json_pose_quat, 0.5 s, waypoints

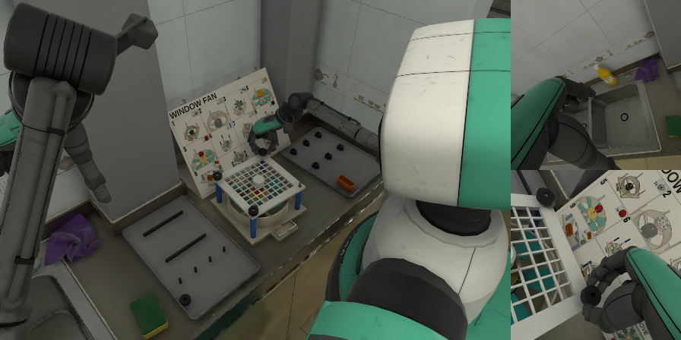R 499 -488 909, 0 0 -100, 96 27 0, 21, tips 14 29 124, 24 66 125, 6 64 125, -9 40 64, -21 39 57. L 424 172 1387, 0 0 -100, -100 0 0, 96, tips 15 12 123, 21 -106 124, 4 -106 125, -13 -107 122, -28 -104 102. Base. Camera 59 356 1719, 35 -64 -69, -87 -49 1
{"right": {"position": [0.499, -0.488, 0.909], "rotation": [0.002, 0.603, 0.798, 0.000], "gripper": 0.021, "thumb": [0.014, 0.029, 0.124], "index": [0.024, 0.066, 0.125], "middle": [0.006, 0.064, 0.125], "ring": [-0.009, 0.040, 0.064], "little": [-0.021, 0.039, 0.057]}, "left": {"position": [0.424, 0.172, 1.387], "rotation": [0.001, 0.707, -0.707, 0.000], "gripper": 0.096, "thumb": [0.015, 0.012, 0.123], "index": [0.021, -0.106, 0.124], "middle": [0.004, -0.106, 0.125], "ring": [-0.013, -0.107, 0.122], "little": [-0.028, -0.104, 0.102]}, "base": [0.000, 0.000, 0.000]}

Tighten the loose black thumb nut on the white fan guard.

{"right": {"position": [0.499, -0.489, 0.910], "rotation": [0.002, 0.926, 0.378, 0.004], "gripper": 0.006, "thumb": [0.016, 0.043, 0.120], "index": [0.023, 0.059, 0.123], "middle": [0.005, 0.058, 0.122], "ring": [-0.009, 0.040, 0.058], "little": [-0.021, 0.040, 0.054]}, "left": {"position": [0.423, 0.172, 1.386], "rotation": [0.000, 0.707, -0.707, 0.000]}}
